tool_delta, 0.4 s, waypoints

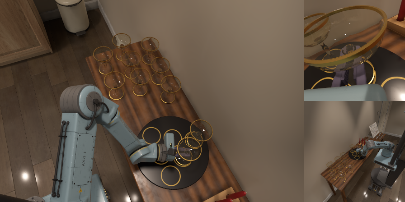R 191 892 249, 99 12 1, 1 1 -100, 9. Camera 980, 5 88 48, 100 -6 0

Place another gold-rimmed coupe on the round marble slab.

R490500501500500500491
